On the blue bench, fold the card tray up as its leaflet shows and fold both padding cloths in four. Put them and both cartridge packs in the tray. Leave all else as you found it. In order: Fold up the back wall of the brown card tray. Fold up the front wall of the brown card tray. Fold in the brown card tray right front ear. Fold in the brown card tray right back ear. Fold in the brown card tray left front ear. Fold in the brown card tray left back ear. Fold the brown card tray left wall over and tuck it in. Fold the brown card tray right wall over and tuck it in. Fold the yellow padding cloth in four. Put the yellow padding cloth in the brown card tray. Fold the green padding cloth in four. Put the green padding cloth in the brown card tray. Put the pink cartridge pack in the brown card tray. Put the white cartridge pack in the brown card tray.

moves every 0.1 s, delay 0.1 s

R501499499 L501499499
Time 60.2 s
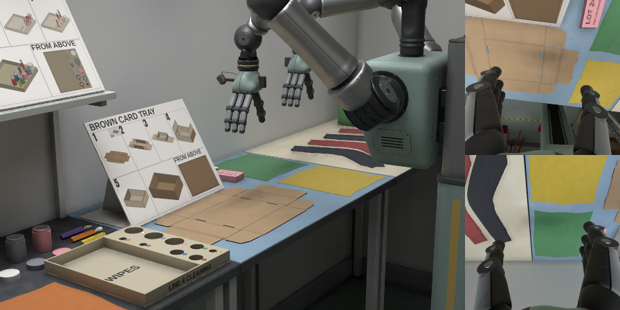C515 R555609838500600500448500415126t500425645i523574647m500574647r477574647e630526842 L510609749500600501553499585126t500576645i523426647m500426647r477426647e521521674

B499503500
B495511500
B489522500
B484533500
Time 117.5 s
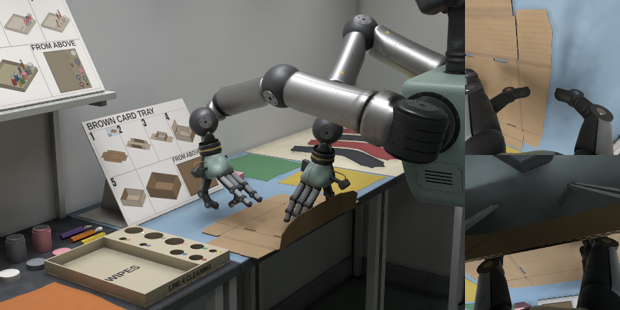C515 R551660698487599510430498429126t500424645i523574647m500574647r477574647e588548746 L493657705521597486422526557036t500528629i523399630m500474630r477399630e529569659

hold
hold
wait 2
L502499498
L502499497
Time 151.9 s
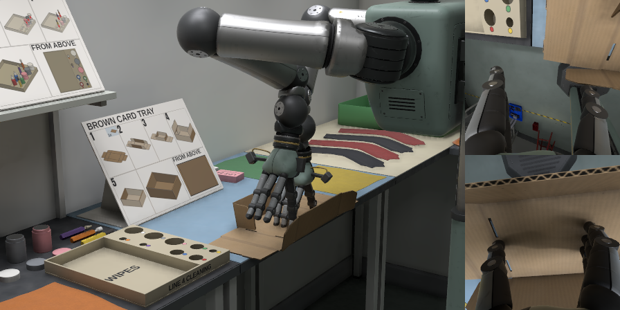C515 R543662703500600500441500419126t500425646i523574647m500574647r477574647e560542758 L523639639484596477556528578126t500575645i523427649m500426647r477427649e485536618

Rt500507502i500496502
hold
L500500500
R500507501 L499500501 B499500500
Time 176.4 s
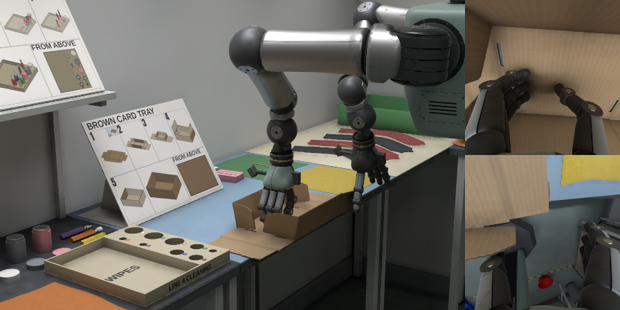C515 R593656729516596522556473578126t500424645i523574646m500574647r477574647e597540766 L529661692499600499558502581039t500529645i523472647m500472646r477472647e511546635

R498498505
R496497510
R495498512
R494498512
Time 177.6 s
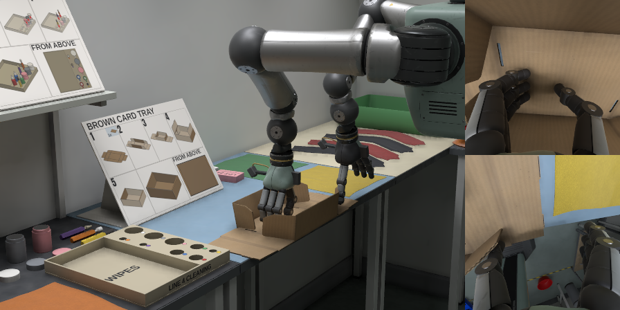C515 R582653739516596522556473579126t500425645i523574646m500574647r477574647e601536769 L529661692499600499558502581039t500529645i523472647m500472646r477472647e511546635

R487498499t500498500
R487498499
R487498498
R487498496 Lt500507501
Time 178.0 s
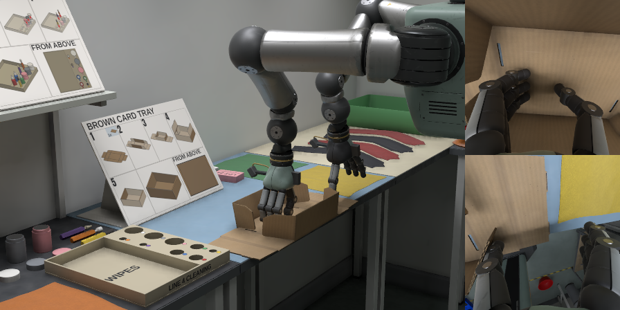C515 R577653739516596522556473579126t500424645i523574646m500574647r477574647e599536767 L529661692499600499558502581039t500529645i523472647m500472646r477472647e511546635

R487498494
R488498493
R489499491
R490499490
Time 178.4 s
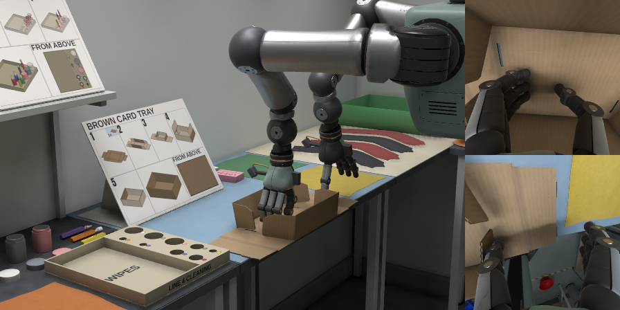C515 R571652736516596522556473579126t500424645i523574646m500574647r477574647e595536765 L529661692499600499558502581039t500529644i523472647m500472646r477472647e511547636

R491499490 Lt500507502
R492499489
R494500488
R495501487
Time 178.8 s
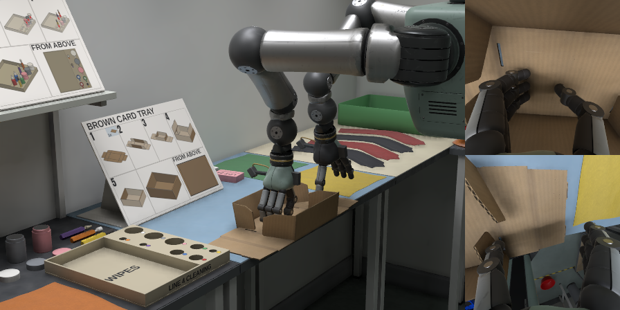C515 R567652732516596522556473579126t500424645i523574646m500574647r477574647e591537761 L529661692499600499558502581039t500529644i523472647m500472646r477472647e511547636

R496501486e489499489 Lt500507503
R497501486e489501488
R498501487
R500501488
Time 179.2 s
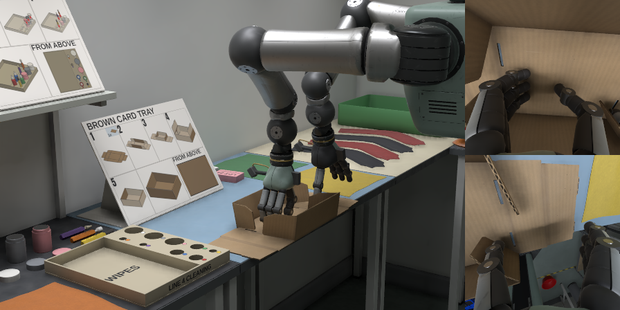C515 R566652726516596522556473578126t500424645i523574646m500574647r477574647e587537757 L529661692499600499558502581039t500529645i523472647m500472646r477472647e511546636

R500500492
hold
hold
hold
R501499509
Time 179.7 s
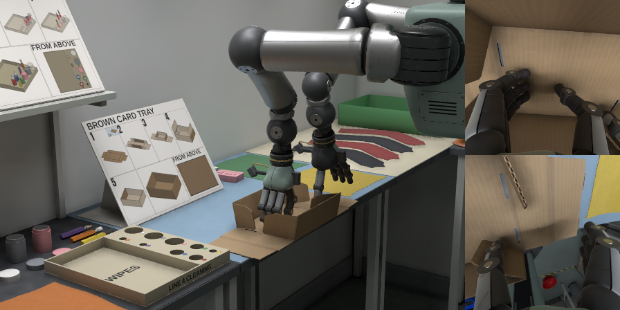C515 R565652723516596522556473578126t500424645i523574646m500574647r477574647e585538755 L529661692499600499558502581039t500529645i523472647m500472646r477472647e511546635

R502498517
R505498520t500501500
R508498519t500501500
R510498517t500500499
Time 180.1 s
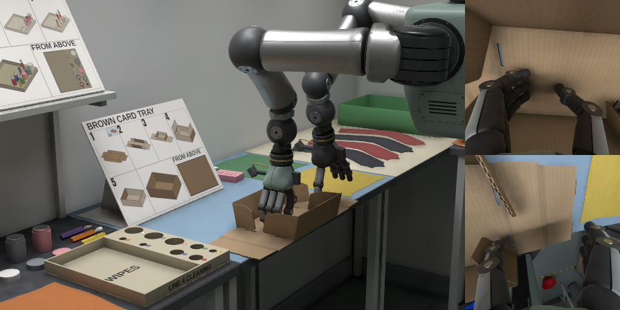C515 R566652729516596522556473578126t500424645i523574646m500574647r477574647e589537759 L529661692499600499558502581039t500529645i523472647m500472646r477472647e511546635

R512497515t500499500
R514495512
R516493511t500502501i500497501m500498500r500499500
R517493512t500504501m500499500
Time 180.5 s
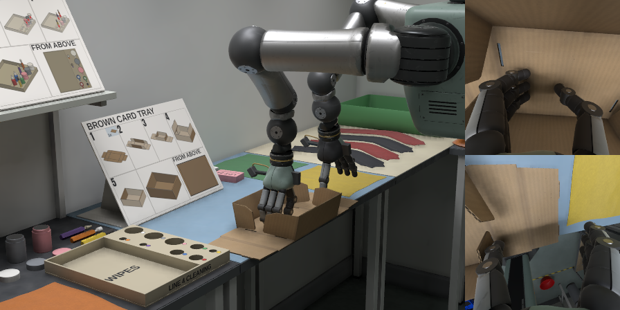C515 R571651736516596522556473579126t500424645i523574646m500574647r477574647e595535764 L529661692499600499558502581039t500529645i523472647m500472646r477472647e511546635

R516493512t500510503i500494502m500496501r500496501
R513494511t500501500i500497500m500498500r500498500 Lt500507501
R511496509t500503499i500496500m500496500r500496500
R508498505498500502500i500497499m500497499r500497499
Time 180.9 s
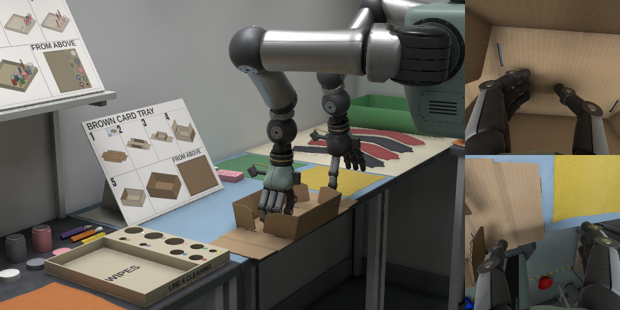C515 R578648741516596522556473579123t500430647i523569647m500570647r477571647e602532769 L529661692499600499558502581039t500529645i523472647m500472646r477472647e511546635

R506499503495500503500i500497499m500496499r500496499 Lt500507502
R507500502494500504500t500502499i500496499m500496499r500496499
R506502501494500504500t500503500i500495500m500495500r500495500
R505503499495500504500t500503500i500495500m500495500r500495500
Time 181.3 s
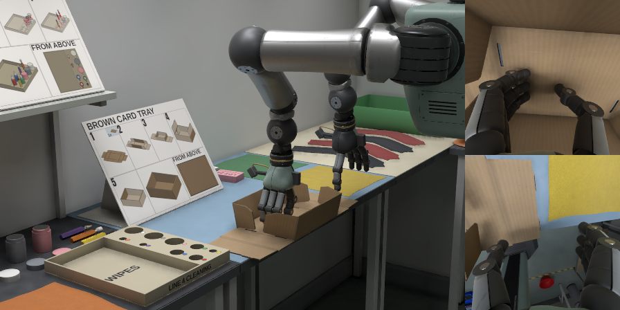C515 R581647743511598516557480580116t500432645i523565647m500565646r477565646e611532775 L529661692499600499558502581039t500529644i523472647m500472646r477472647e511546636

R505503498495500504500t500505500i500495500m500494500r500494500
R505502498494500504500t500503500i500495500m500495500r500495500e525511511
R504502499494500504500t500504499i500495500m500495500r500495500e528513512
R504502499494500504500i500496500m500496500r500495500e527513510
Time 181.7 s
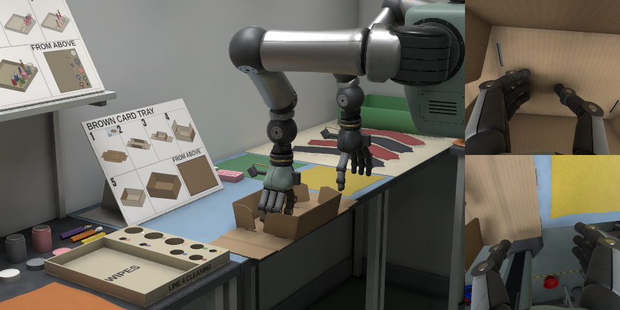C515 R583649742506600508558490581105t500436645i523559646m500559646r477559646e621535779 L529661692499600499558502581039t500529644i523472647m500472646r477472647e511546636

R504502499494500504500t500505499i500495500m500495500r500495500e526512508
R503502498494500504500t500504500i500496500m500496500r500495500e525510507
R504503498495500504500t500505500i500495500m500495500r500495500
R503503499495500504500t500504500i500496500m500496500r500496500e524509505
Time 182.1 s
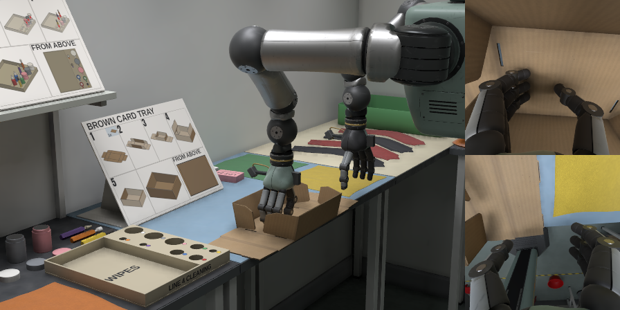C515 R585650742500600499558501582096t500441645i523554646m500554646r477553646e633540783 L529661692499600498558502581039t500529644i523472647m500472646r477472647e511546636

R504502499494500504500t500506500i500495500m500495500r500495500 Lt500508503
R504502498494500504500i500496500m500496500
R504502498495500504500t500506500i500495500m500495500r500495500
R503503498495500504500i500495500m500495500r500496500
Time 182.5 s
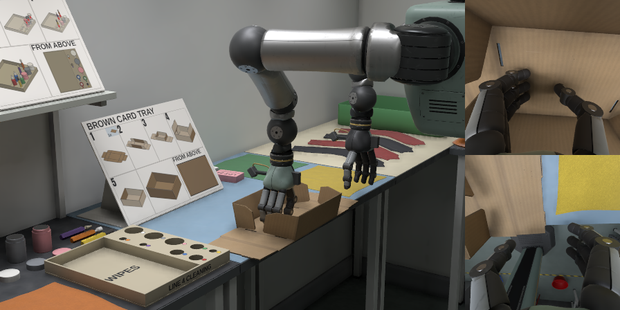C515 R586651741493599490557512581086t500445645i523548646m500549646r477548646e644543785 L529661692499600499558502581039t500529645i523472647m500472646r477472647e511546636

R503503498494500504500t500506500i500495500m500495500r500495500
R504502499494500504500i500496500m500495500r500495500
R504502499494500504500t500506500i500495500m500495500r500495500
R503502499494500504500t500504500i500495500m500496500r500496500e521509498
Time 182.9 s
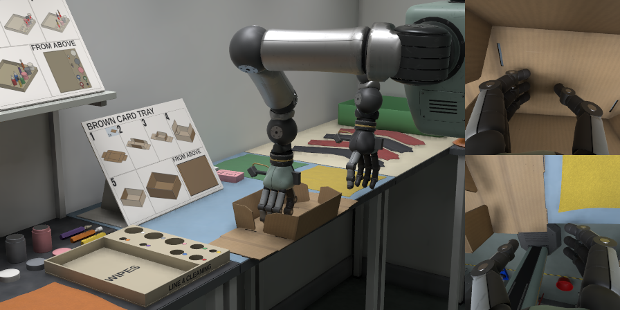C515 R588652741487598482556522580075t500451645i523543646m500543646r477543646e653545785 L529661692499600499558502581039t500529645i523472647m500472646r477472647e511546636

R503502498494500504500t500505500i500495500m500495500r500495500
R504503498495500504500t500505500i500496500m500496500r500495500
R504503498495500504500t500506500i500495500m500495500r500495500
R503502499494500504500t500505500i500495500m500495500r500496500
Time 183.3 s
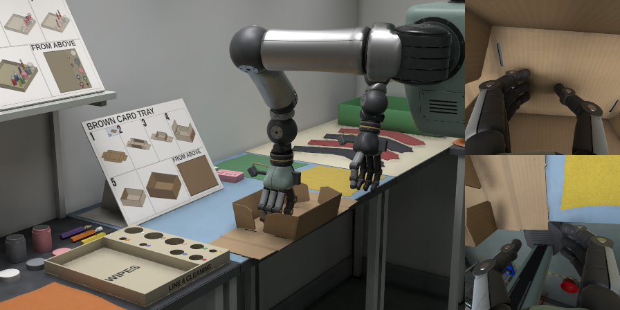C515 R589653740482595474555532577065t500456645i523538646m500538646r477538646e662548785 L529661692499600499558502581039t500529645i523472647m500472646r477472647e511546636

R503502499494500504500t500506500i500495500m500495500r500495500 Lt500509502
R504503498495500504500i500496500m500495500r500495500
R504503498495500504500t500506500i500495500m500495500r500495500
R503502499494500504500i500495500m500495500r500495500
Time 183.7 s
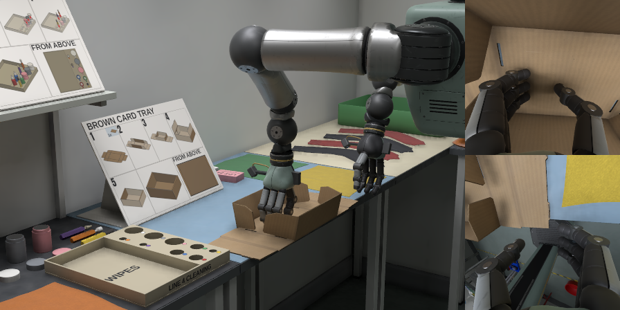C515 R590655740476591466552542574053t500462645i523533646m500533646r477533646e669550783 L529661692499600499558502581039t500529645i523472647m500472646r477472647e511546636

R503502499494500504500t500505500r500497500
Rt500505500i500498500
Rt500505500
Rt500505500i500497500m500498500r500497500
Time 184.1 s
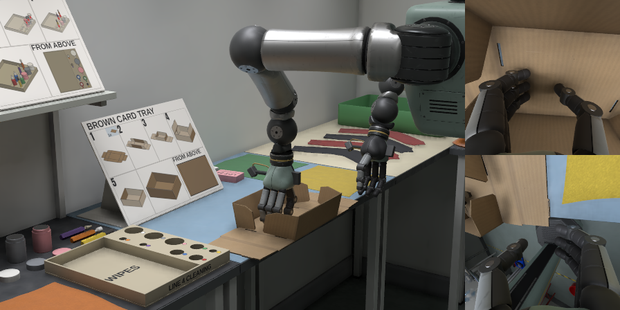C515 R592656740471587459550550571044t500467645i523528646m500528646r477529646e673551782 L529661692499600499558502581039t500529645i523472647m500472646r477472647e511546636

Rt500509498i500494499m500495499r500494499 Lt500509501
R500501499t500501500i500500501m500501500r500501500
R500505499i500502500r500502500
R499510498m500503501
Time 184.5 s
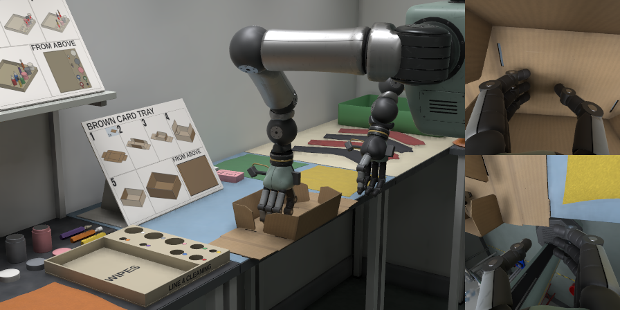C515 R592656739471587459550550571035t500473644i523525646m500525646r477525646e673551782 L529661692499600499558502581040t500529644i523472647m500472646r477472647e511546636

R499513498
R499513498i500501500
R499512498
R498510497 Lt500508503
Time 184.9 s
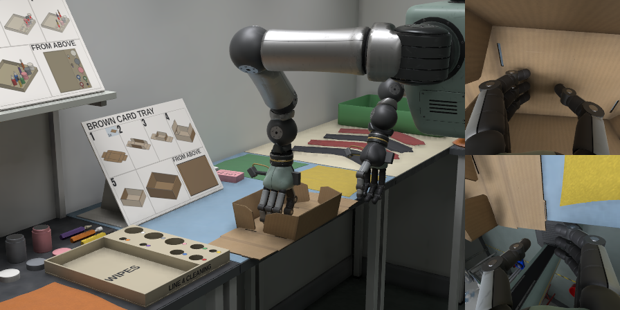C515 R591661739472587459550550571040t500471645i523528646m500528647r477528646e670553783 L529661692499600498558502581040t500529644i523472647m500472646r477472647e511546636

R496507494
R494504492
R493501491
R493499490
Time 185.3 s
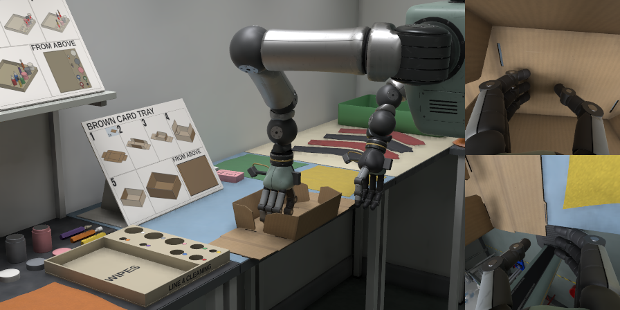C515 R590664737472587459550550571040t500471645i523528646m500528647r477528646e666554784 L529661692499600498558502581039t500529644i523472647m500472646r477472647e511546636

R492498489
R493499490
R496499494
hold
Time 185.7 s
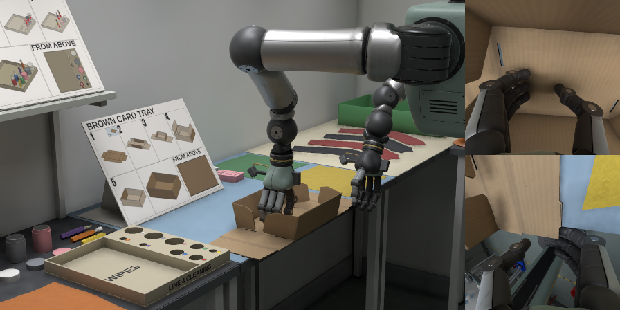C515 R587664733472587459550550571040t500471645i523528646m500528647r477528646e663555784 L529661692499600499558502581039t500529645i523472647m500472646r477472647e511546636

hold
hold
R499495499
R499490499
R500488500
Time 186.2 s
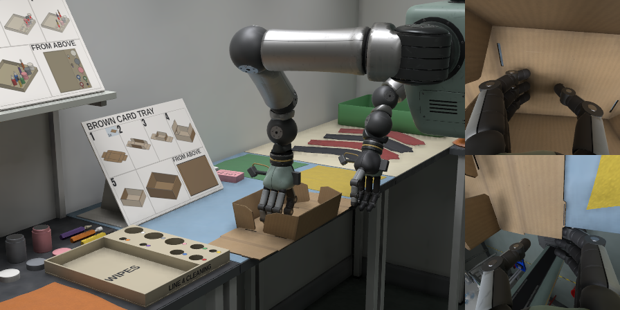C515 R586663732471587459550550571040t500471645i523528646m500528647r477528646e663555784 L529661692499600499558502581039t500529645i523472647m500472646r477472647e511546636

R499487499
R498487499
R498488500
R496489501
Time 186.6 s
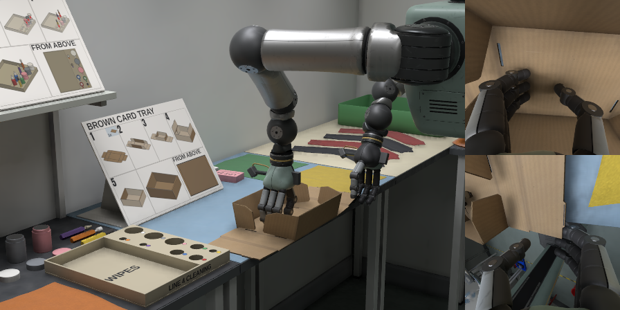C515 R586658732471587459550550571040t500471645i523528647m500528647r477528646e665553784 L529661692499600499558502581039t500529645i523472647m500472646r477472647e511546636

R494489501
R493489501
R493490501i500499500
R493490501
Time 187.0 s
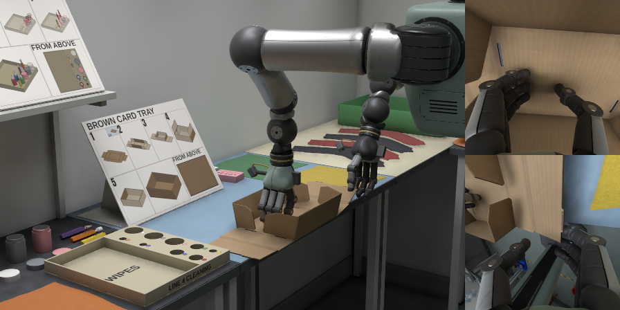C515 R584653733471587459550550571040t500471645i523529647m500528647r477528646e665552784 L529661692499600499558502581039t500529645i523472647m500472646r477472647e511546636

R492490501i500498500
R492490500
R492491500m500499499
R495494500m500498499
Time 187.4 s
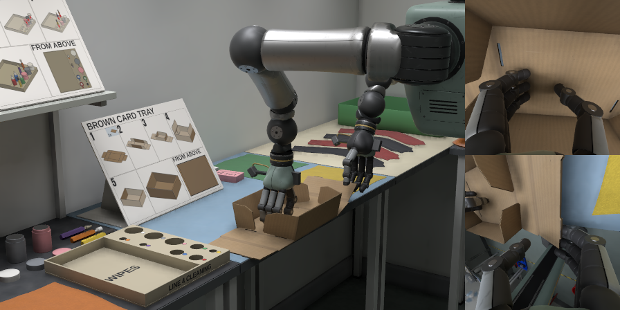C515 R581649734472587459550550571041t500471645i523529647m500529647r477528646e663550784 L529661692499600499558502581039t500529645i523472647m500472646r477472647e511546636

hold
hold
Ri500498499
R500499499
R497494497m500498500
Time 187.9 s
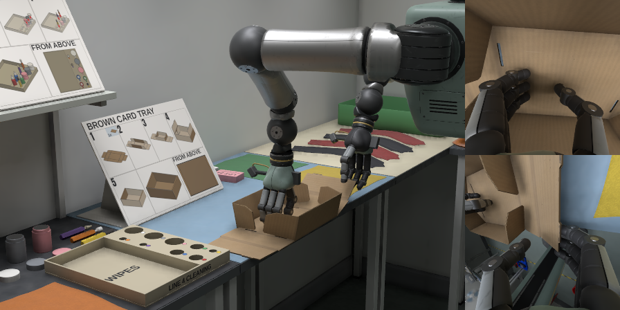C515 R579648734471587459550550571040t500471645i523528647m500528646r477528646e663550784 L529661692499600499558502581039t500529645i523472647m500472646r477472647e511546636

R494487495
R492484494
R491485493
R492487491i500499500
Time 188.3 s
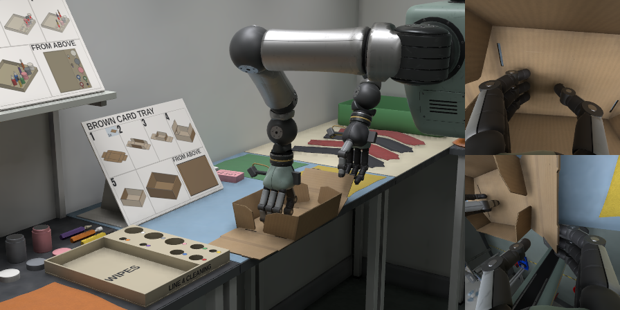C515 R577643732471587459550550571040t500471645i523528646m500528647r477528646e662549785 L529661692499600499558502581039t500529645i523472647m500472646r477472647e511546636

R492487489
R492488489
R492489489
R492490488
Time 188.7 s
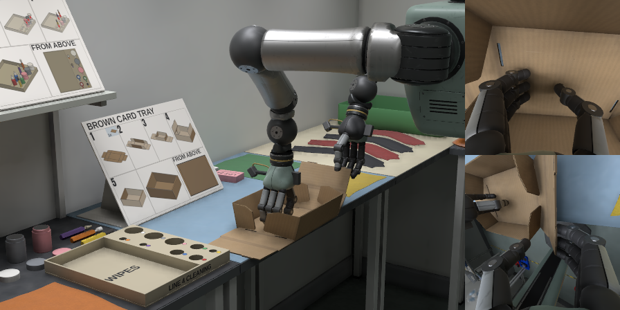C515 R574638728472587459550550571040t500471645i523528646m500528647r477528646e658547785 L529661692499600499558502581039t500529645i523472647m500472646r477472647e511546636

R491490487500500501500
R491492487 Lt500509502
R491493487m500499500
R490493486
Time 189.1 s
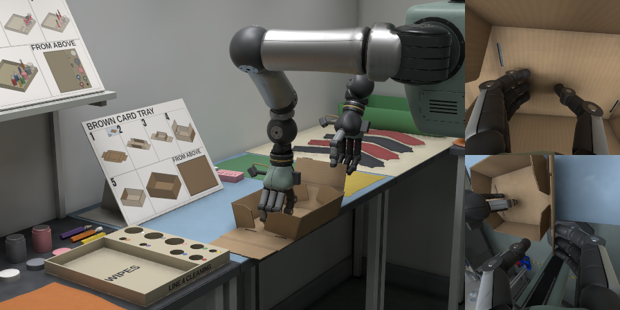C515 R570634723471587459550550571040t500471645i523528646m500528647r477528646e654546785 L529661692499600499558502581039t500529645i523472647m500472646r477472647e511546636

R490494486
R490496486
R490497485
R490499485e481498499
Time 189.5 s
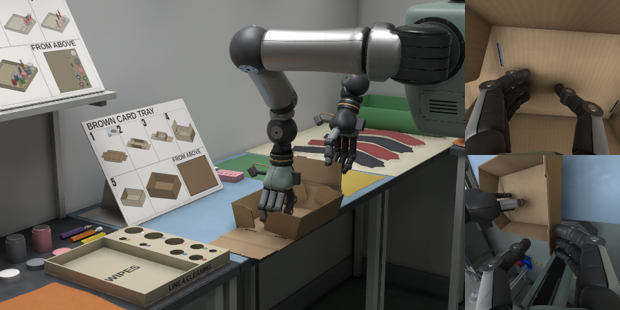C515 R566632717471587459550550571039t500471645i523528646m500528647r477528646e647546785 L529661692499600499558502581039t500529645i523472647m500472646r477472647e511546636

R490500485i500500501e480497498
R490500485
R491501487
R495501491
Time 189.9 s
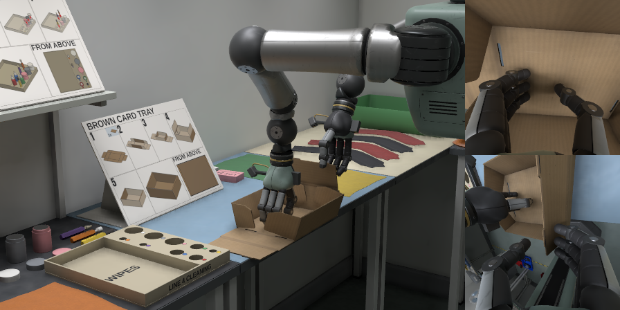C515 R561631711471587459550550571039t500471645i523528647m500527646r477528646e639545785 L529661692499600499558502581040t500529645i523472647m500472646r477472647e511546635

hold
R500500499m500500501
hold
R500500501t500501500i500498499r500499500 Lt500508502
R499500508m500498499r500500501
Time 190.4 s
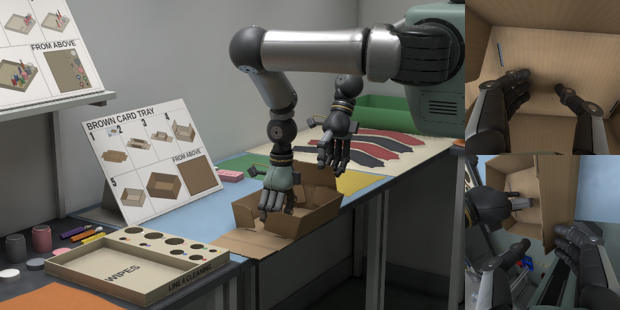C515 R561632709471587459550550571039t500471645i523528647m500528647r477528646e636545784 L529661692499600499558502581040t500529645i523472647m500472646r477472647e511546635

R497500515t500505499i500496499m500496499r500498500
R497500518t500505499
R498500519t500505499i500497499r500497499
R498501519t500504500i500497500m500497500
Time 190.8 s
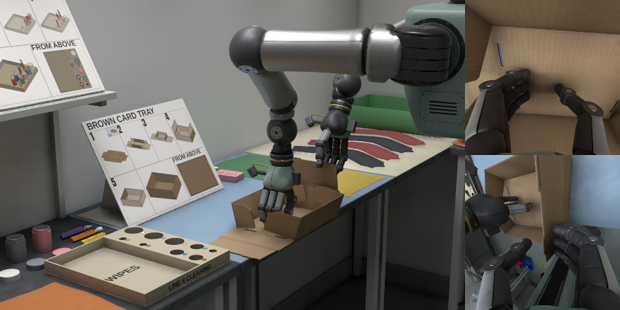C515 R560632715471586459550550571034t500474644i523525646m500525646r477527646e639545785 L529661692499600499558502581040t500529645i523472647m500472646r477472647e511546635

R498502518501500499500t500503500i500497500r500498500
R499502518t500503500i500497500m500497500r500498500
R500503518i500497499m500497499r500497500
R500504518501500499500t500503500i500497500m500497500r500497500
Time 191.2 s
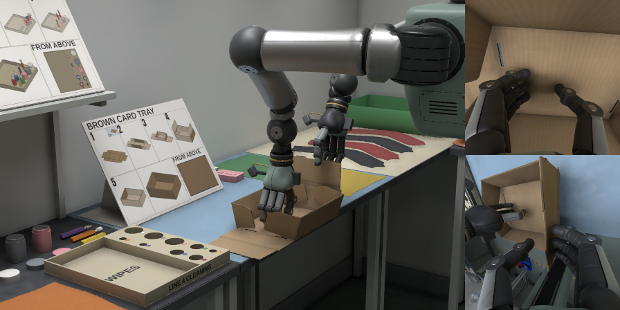C515 R559633724472587460550549571028t500477644i523522646m500523647r477524646e643545785 L529661692499600499558502581040t500529645i523472647m500472646r477472647e511546635

R500504518t500504499i500496500m500497499r500497500
R499503518502500500500t500504499i500496500m500496500r500497500
R500503517t500505498i500496499m500496499r500497499
R500501510501500499500t500505498i500496499m500496499r500496499 Lt500507502
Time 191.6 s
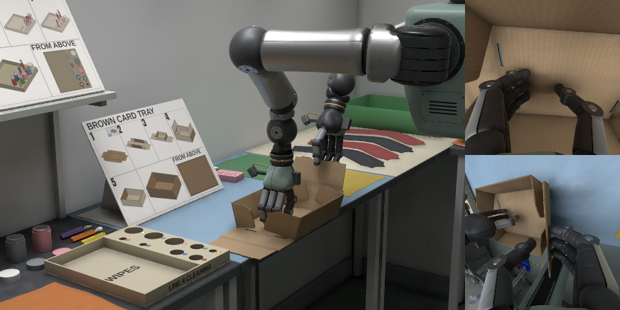C515 R559634732472588461551548572021t500481643i523519646m500520646r477521646e645545785 L529661692499600499558502581039t500529645i523472647m500472646r477472647e511546635

Rt500505498i500496499m500496499r500496499
Rt500505499i500496499
Rt500505499i500496499m500496499r500497499
Rt500505499i500496499m500496499r500497499 Lt500507503
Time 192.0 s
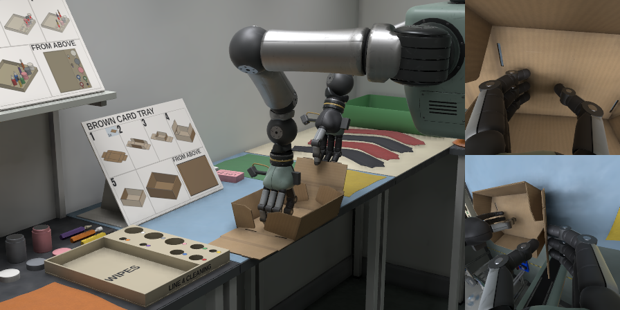C515 R559635735473588462551547572012t500486641i523515645m500516645r477517645e645545785 L529661692499600499558502581039t500529645i523472647m500472646r477472647e511546635

Rt500505499i500496499m500496499r500496500
R500500498t500505499i500496499m500496499r500496500
Rt500505499i500495499m500496499r500496500 Lt500508502
Rt500505498i500495499m500495499r500496499
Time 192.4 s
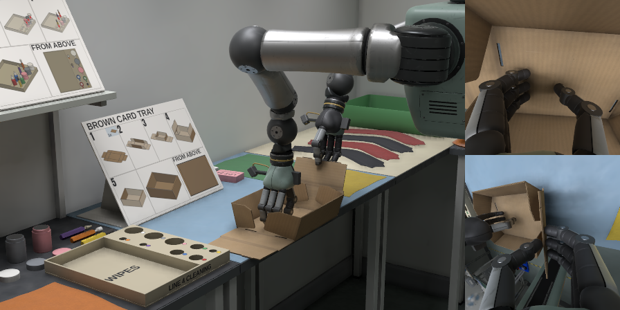C515 R559635735473588462551547572003t500491640i523512644m500512644r477513645e645545785 L529661692499600499558502581039t500528645i523472647m500472646r477472647e511546636

Rt500500501i500498500m500498500r500499500
Rt500498502i500499501m500499501r500501501
Rt500496502i500500501m500500501
Rt500499500
Rt500502498i500500499m500500499r500499499
R499500499t500502499r500500499
Rt500500499i500501499m500501499 Lt500509502
Ri500502500m500502500r500502500
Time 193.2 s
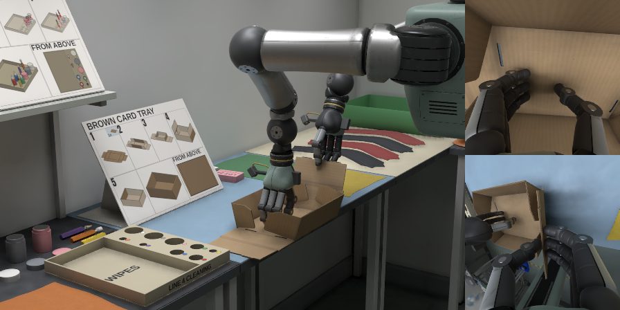C515 R559635735473588462551547572002t500491641i523511645m500511645r477512644e645545785 L529661692499600499558502581039t500529645i523472647m500472646r477472647e511546635

Rt500498500i500502500m500502500r500502500
Rr500501500
Lt500508501
Rt500497500i500502500m500503500r500502500
Rt500493502i500505501m500505501r500505501
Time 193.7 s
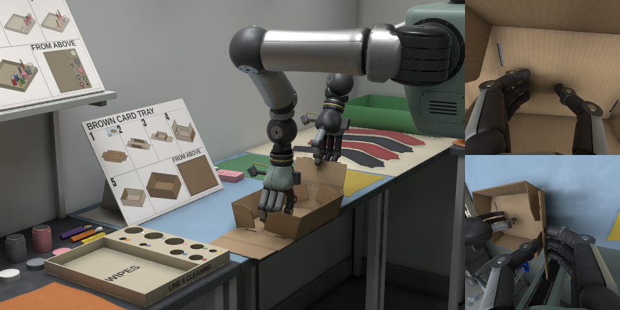C515 R559635735473588462551547572006t500490641i523513645m500513645r477513644e645545785 L529661692499600499558502581039t500529645i523472647m500472646r477472647e511546635

Rt500491503i500506502m500506502r500506502 Lt500508502
Rt500491503i500505501
Rm500503501r500503501
Rt500496501i500502500
